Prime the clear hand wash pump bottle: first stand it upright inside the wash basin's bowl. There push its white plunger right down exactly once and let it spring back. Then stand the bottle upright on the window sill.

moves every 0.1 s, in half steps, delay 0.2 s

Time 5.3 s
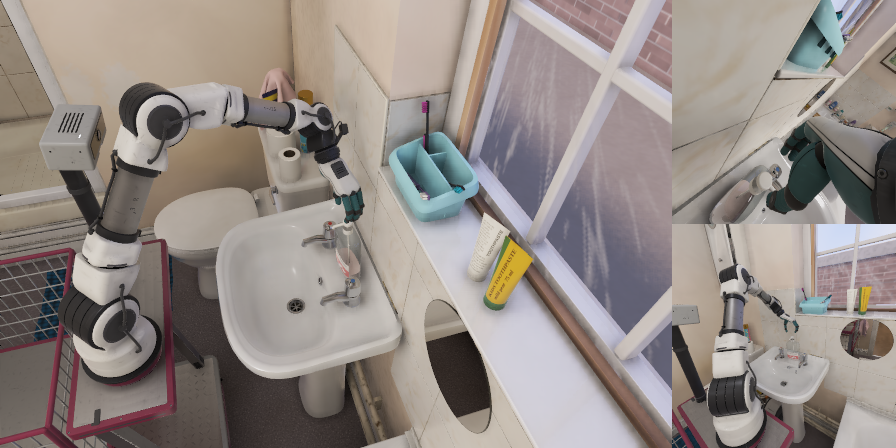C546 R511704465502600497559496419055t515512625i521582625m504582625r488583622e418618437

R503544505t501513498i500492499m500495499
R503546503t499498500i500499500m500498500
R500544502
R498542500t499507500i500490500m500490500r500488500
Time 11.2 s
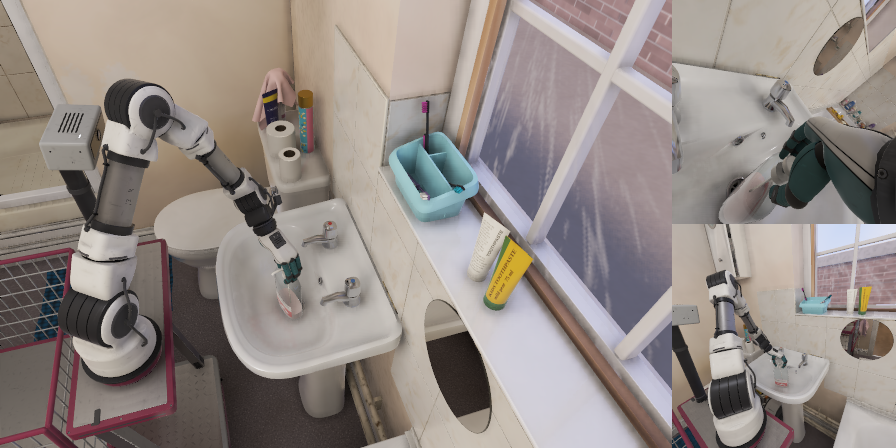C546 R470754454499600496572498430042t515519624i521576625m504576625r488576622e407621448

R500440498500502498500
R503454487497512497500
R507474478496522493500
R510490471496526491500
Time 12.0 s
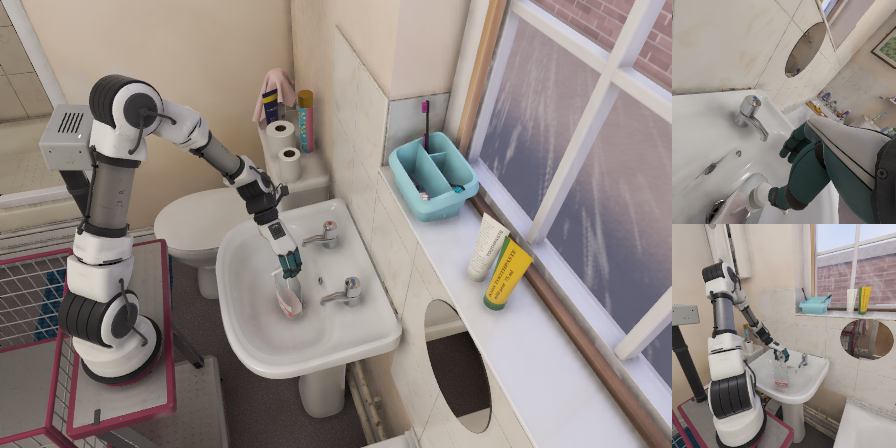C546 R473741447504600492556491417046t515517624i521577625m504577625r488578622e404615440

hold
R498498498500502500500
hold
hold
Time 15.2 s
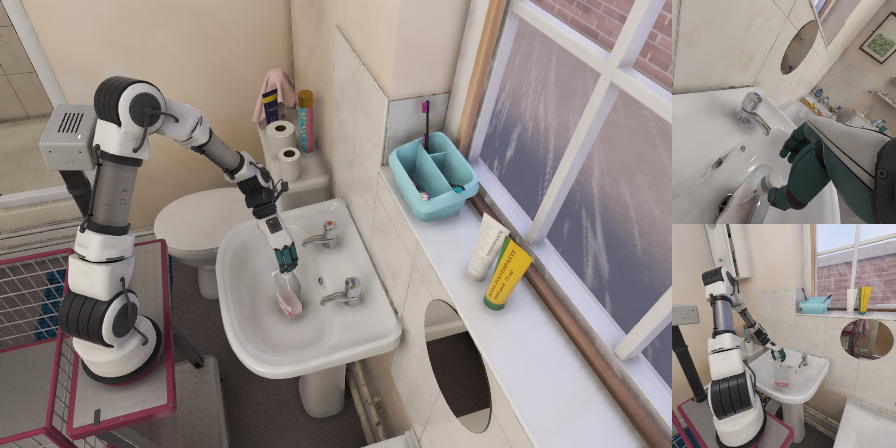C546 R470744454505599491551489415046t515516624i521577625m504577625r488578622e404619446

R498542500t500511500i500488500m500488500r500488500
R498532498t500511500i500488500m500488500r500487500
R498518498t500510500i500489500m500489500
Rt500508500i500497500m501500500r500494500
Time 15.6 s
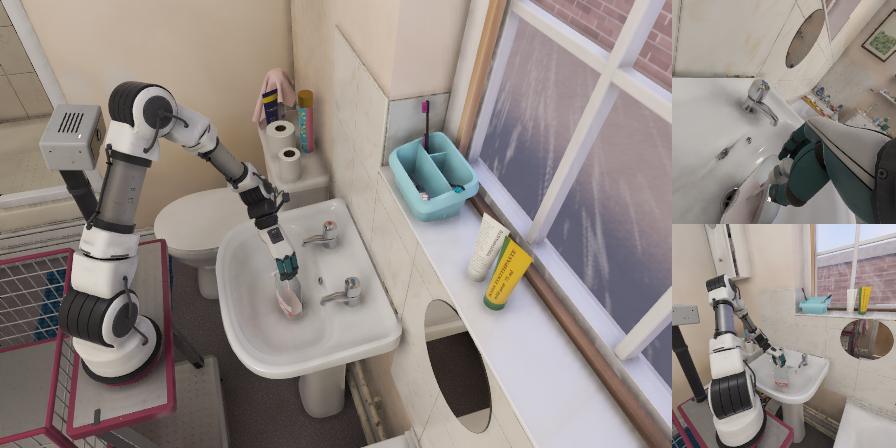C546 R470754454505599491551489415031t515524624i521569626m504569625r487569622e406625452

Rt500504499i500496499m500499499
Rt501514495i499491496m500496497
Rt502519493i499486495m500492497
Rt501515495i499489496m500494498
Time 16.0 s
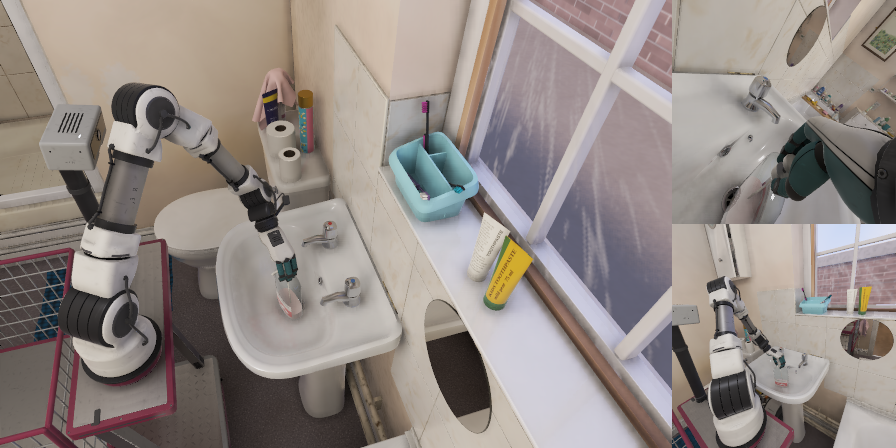C546 R470755454505599491551489415022t516529624i521565626m504566625r487561622e407626454

Rt501516495i499487496m501492498r500497500
hold
hold
R500484498500496500500
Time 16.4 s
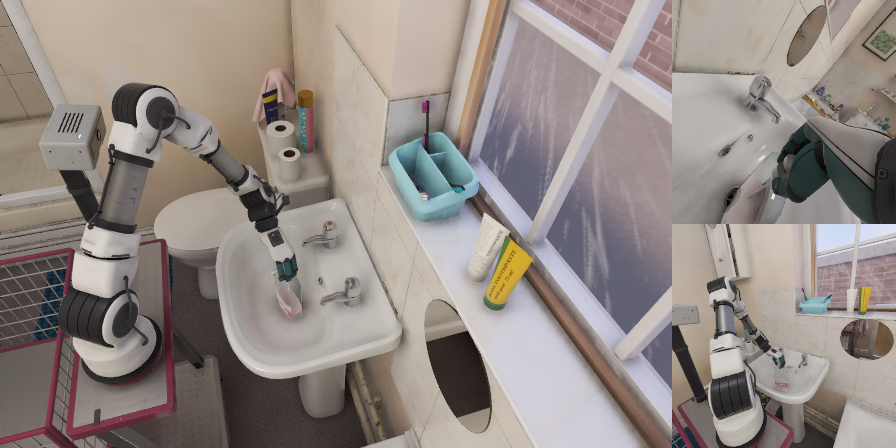C546 R470755454505599491551489415020t515530624i521564625m504565625r487559622e407626454

R502466498500490500500
R503440495500484500500t501518495
R505416495500478500500t501518494
R505398493500474500500t502521493i500486496m500492497
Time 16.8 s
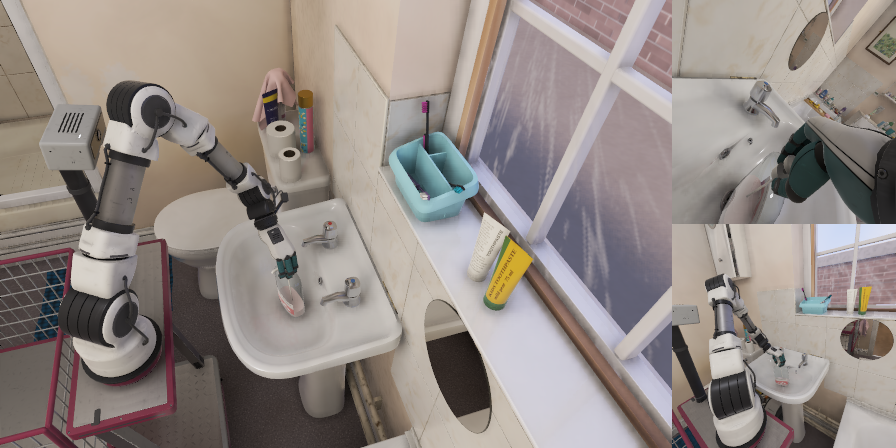C546 R471751454506599491555489417020t515529624i521564625m504565625r488558622e405624452

R507390492500472498500t502524491i500485495
R507388492500472498500t502526491i499484495m500491497
R507388492500470500500
R508384492500470500500
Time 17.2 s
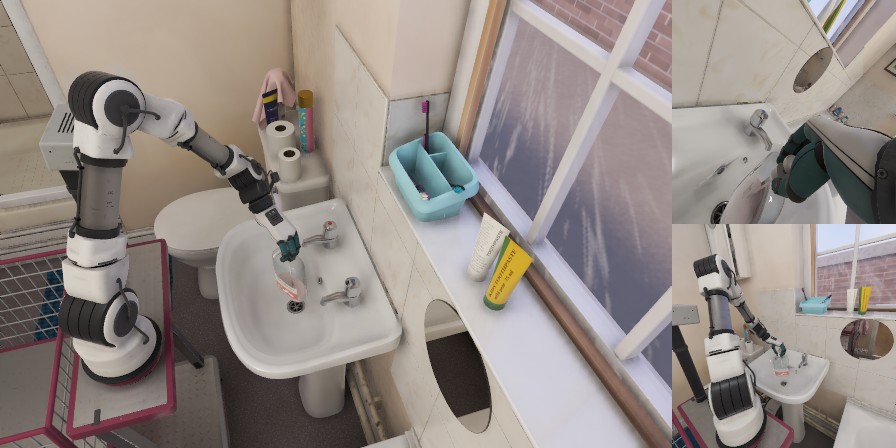C546 R472730452508599492570489430019t515530624i522563625m504564625r488558622e399611435

R512388491500470500500
R520392489500472500500
R532390489500474500500t502524491
R546396486500476498500
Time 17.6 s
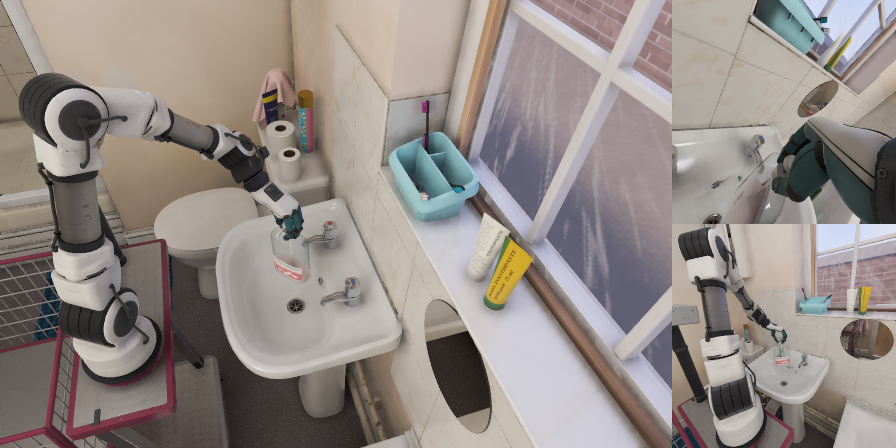C546 R475706451509599494584490447019t515530624i521564626m503565625r488558622e393601413

R556406483500478498500
R565414481500480500500
R574416482500482500500
R575422477500482498500
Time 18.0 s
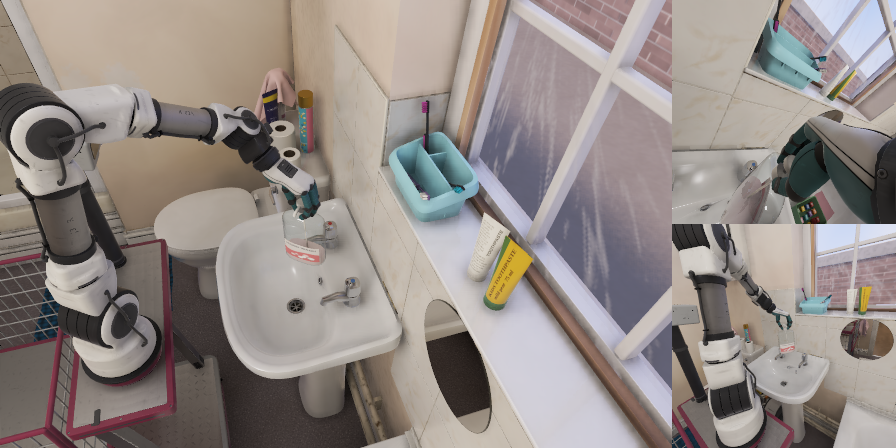C546 R486685447510599496592490463019t515530624i521564626m503564625r488558622e390598398

R575422469500482498500
R567420459502480500500
R559420452502478500500t502523491
R550418442500476498500
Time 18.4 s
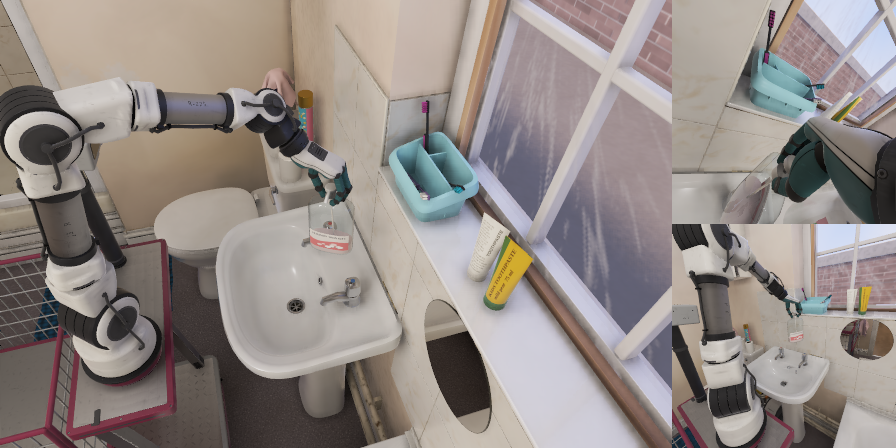C546 R502669441510599497596490476019t515530624i521564626m503564625r488558622e392598396

R541418434500476498500
R528420424500476498500
R519424422500474498500t502524491
R519424418500474500500
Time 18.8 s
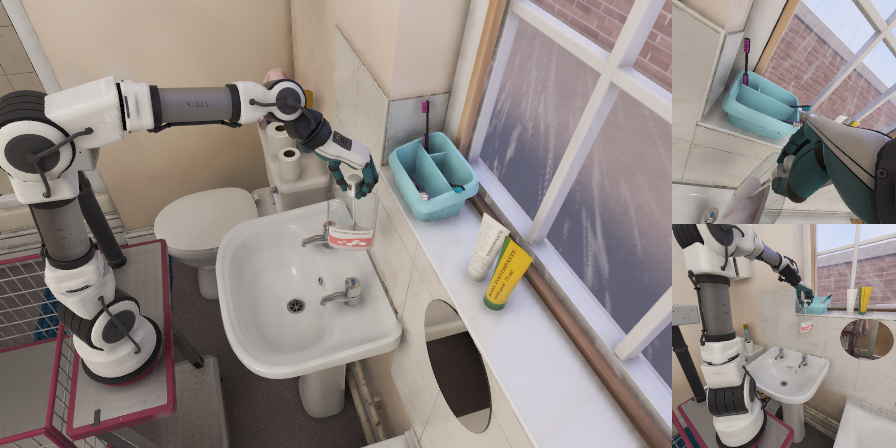C546 R513652428510599499599490493019t515530624i521564626m503564625r488558622e392597391

R517422418500474500500
R521422420500474500500
R527424420500474498500
R544440441500478498500
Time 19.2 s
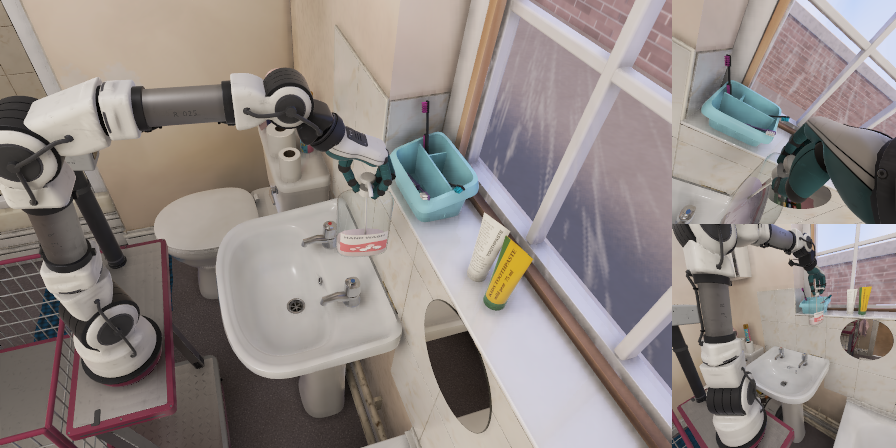C546 R517636410510599501599490512019t515530624i521564626m503564625r488558622e391597387

R561452462500482500500
R575472489500488500500
R579488507e600532545
R580498519500498500500
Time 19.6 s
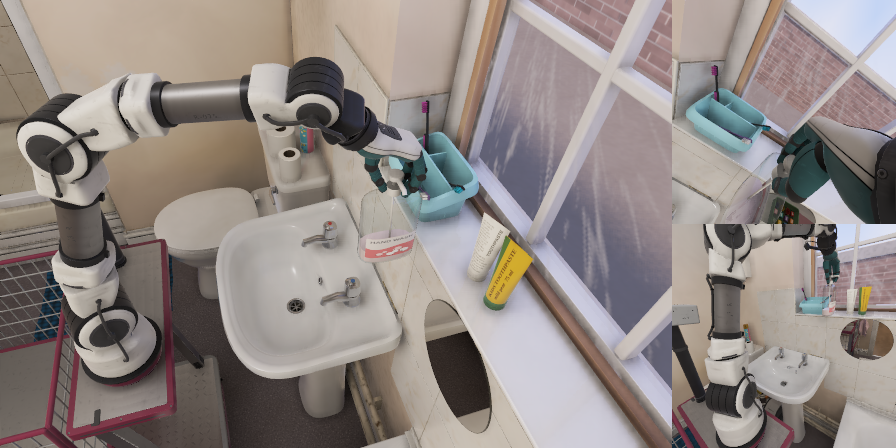C546 R529625399510599503596490527019t515530624i521564626m503564625r488558622e403599393

R577502526
R579504523
R577506526
R576506526
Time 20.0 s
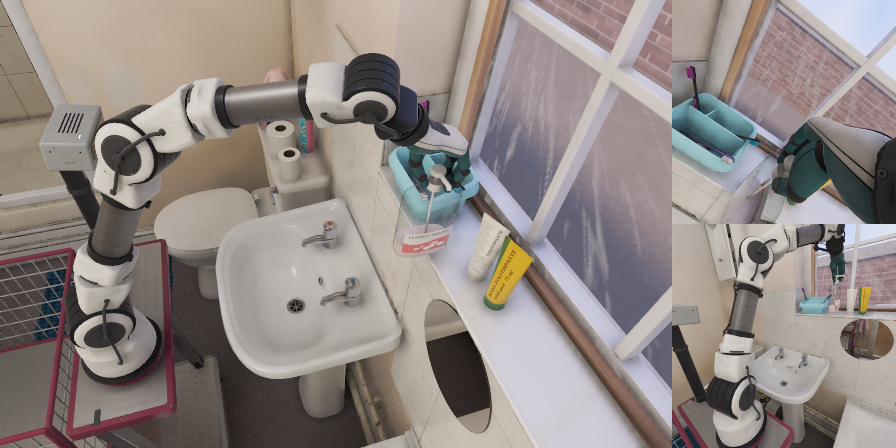C546 R547625402509600503595490528019t515530624i521564626m503564625r488558622e425607400

R568506522
R549512518
R523520509t501524491m501490496
R506512507
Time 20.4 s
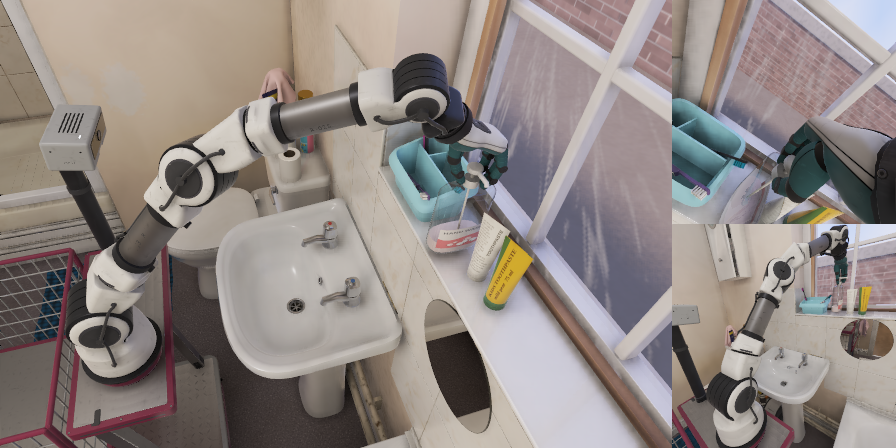C546 R564628407509600503595490528019t515530624i521564626m503564625r488558622e448622400

R499504504
R496496501500500498500
R496494501
hold
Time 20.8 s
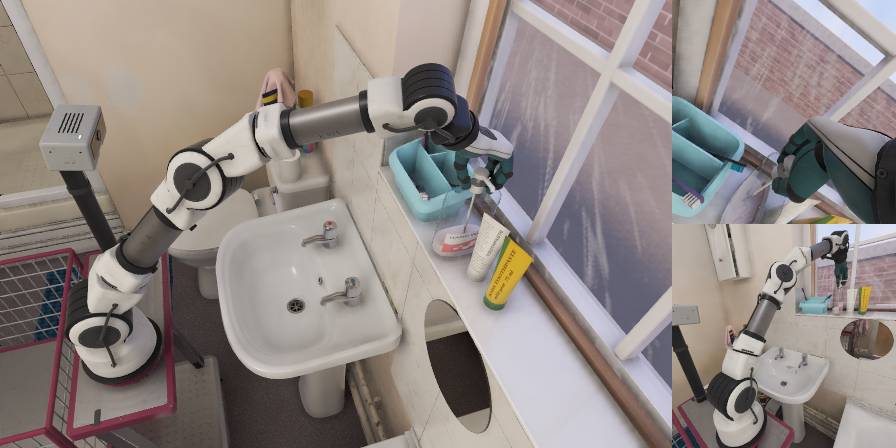C546 R565631408510599503595490528019t515530624i521564626m503564625r488558622e448622401

R496498501
R496504501
R497506503
R497506503
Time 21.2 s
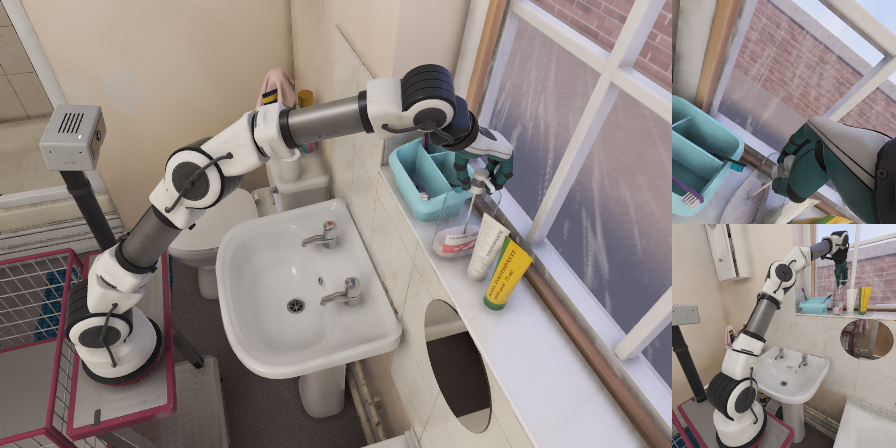C546 R565631408510599503595489528019t515530624i521564626m503564625r488558622e448622401

R496494501
hold
hold
hold
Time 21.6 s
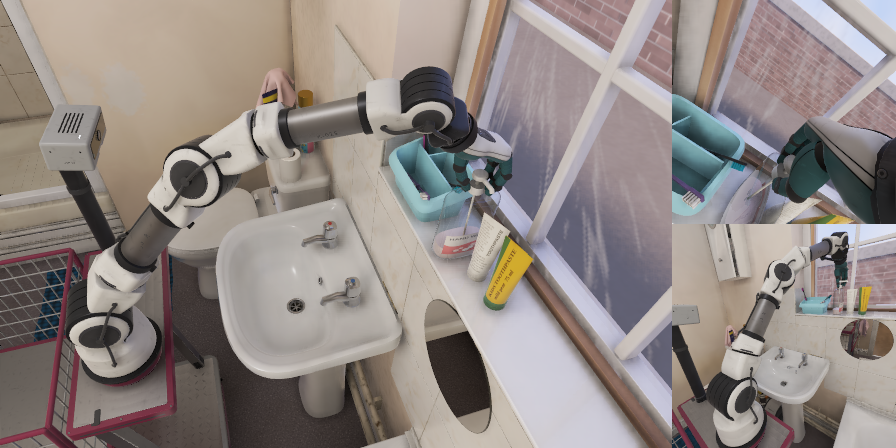C546 R565632408510599503595489528019t515530624i521564626m503564625r488558622e447621401

hold
hold
R497496503t501518494i500487496m501492497
Rt500506499i500496499m500497499
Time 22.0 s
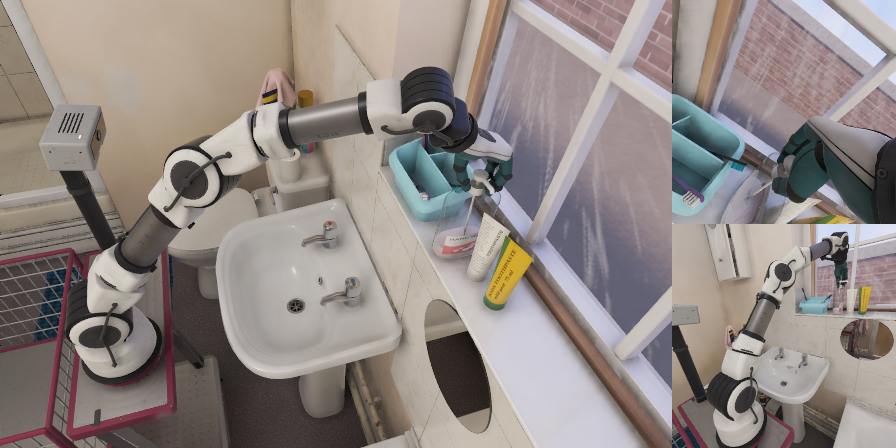C546 R565632408510599503595489528019t515530624i521564626m503564625r488558622e447621401

Rt500499500i500501500m500501500r500501500
Rt500497500i499504500m500503500r500504500
Rt500496500i499505500m500505500r500506500
Rt500492500i500509500m500508500r500514500
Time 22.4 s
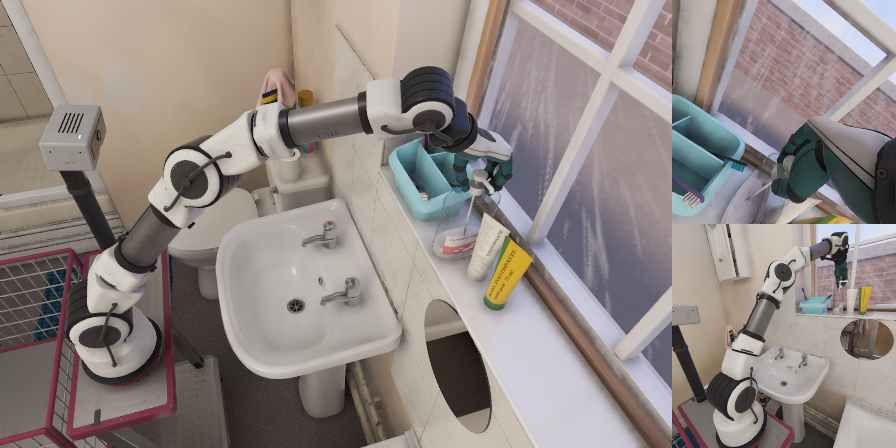C546 R565632408510599503595489528023t515527624i521565626m503565626r487559622e447621401

R496498501t500494500i501506500m501506500
Rt500497500m501503500
hold
hold
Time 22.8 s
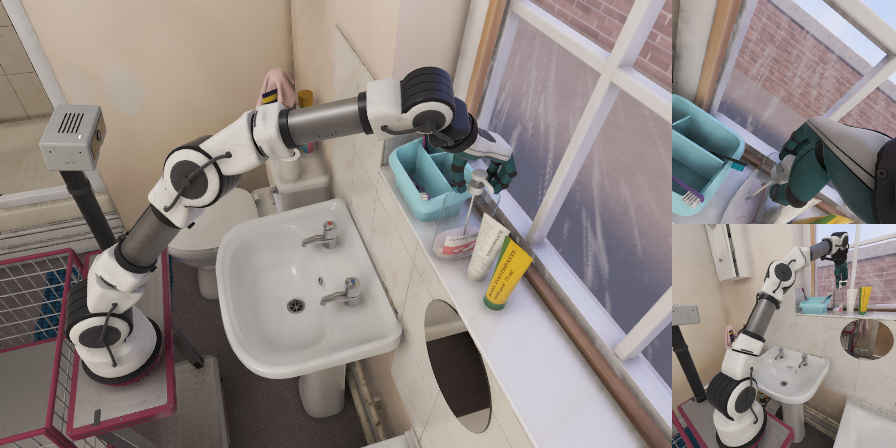C546 R565632408510599503595489528038t515521624i521573626m504573626r487572622e447621401

R497494503t500496501i500504500m500504500r500505500
R497480503501500496500t500496500
R496462501502500491500
R494442499503500487500
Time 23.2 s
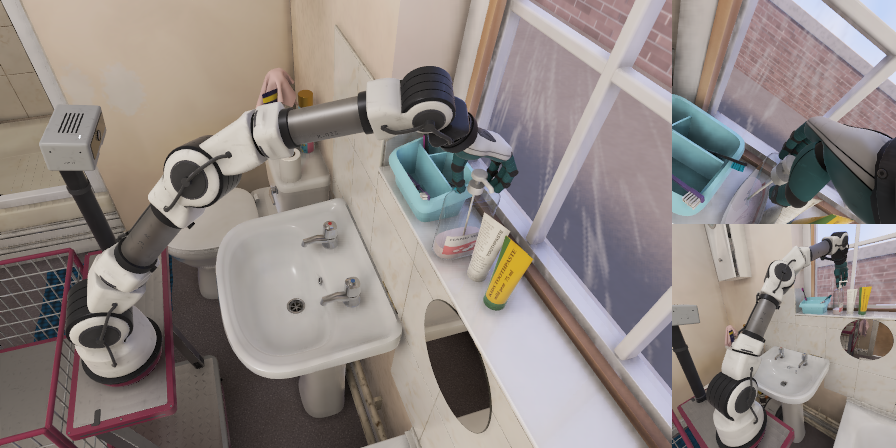C546 R565632408511599503595489528042t515518625i521575626m504575626r487576622e447621401

R487434499505500485500t500495500i500505500m500505500r500504500
R463440492504500489500t500493500i500507500m500507500r500507500
R437448485503500493500
R420456479
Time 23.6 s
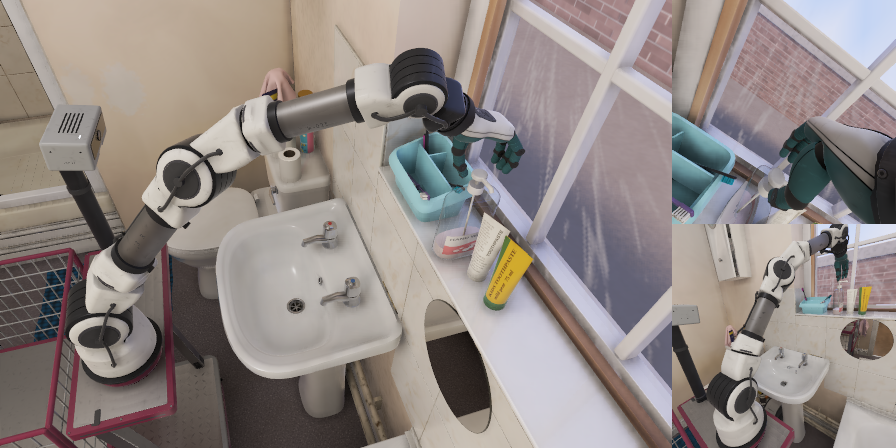C546 R564620407520598506594479528051t515514624i521580626m504580626r487580622e445619399

R413464476
R428474481
R448482487
R474492494498500500500
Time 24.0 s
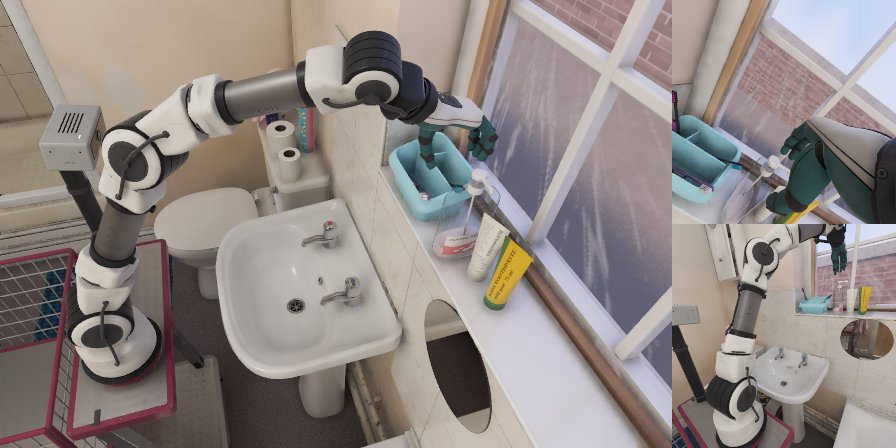C546 R548612403522597507593477527059t515510624i521584626m504584626r487585622e428608398

hold
hold
hold
hold
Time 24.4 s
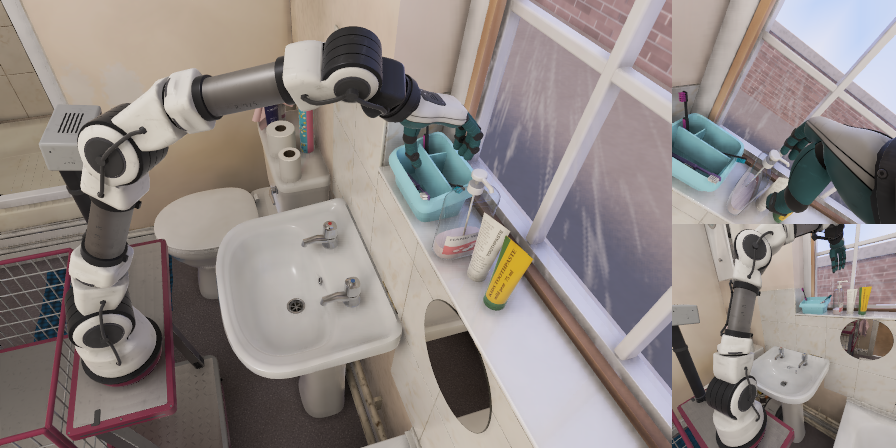C546 R544611401522597506593477528059t515510624i521584626m504584626r487585622e421605397

R497496503
hold
hold
hold
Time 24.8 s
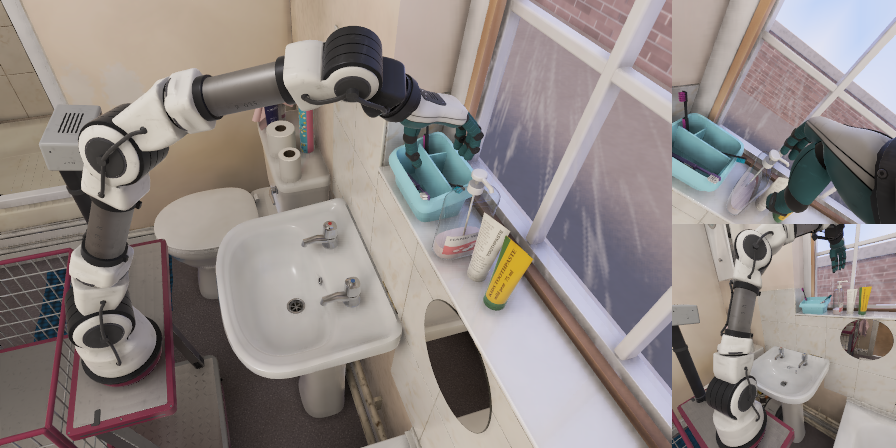C546 R544611401522597506593478528059t515510624i521584626m504584626r487585622e421605397

hold
hold
hold
hold
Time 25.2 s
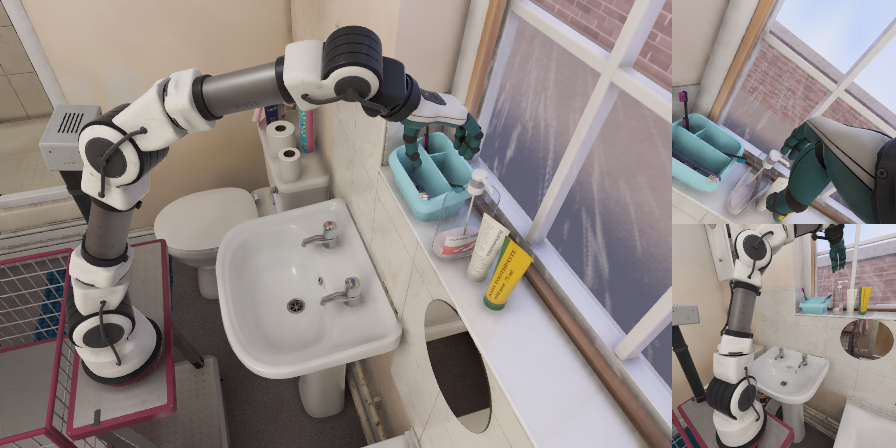C546 R544611401522597506593478528059t515510624i521584626m504584626r487585622e421605397

hold
hold
hold
hold
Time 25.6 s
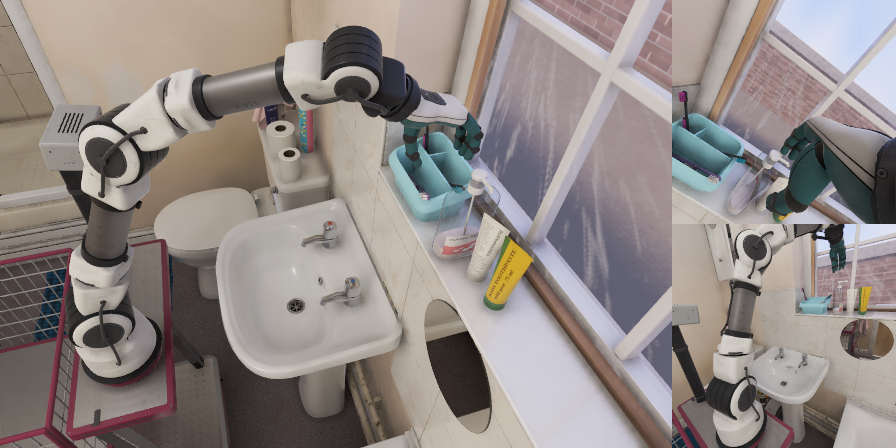C546 R544611401522597506593478528059t515510624i521584626m504584626r487585622e421605397

done
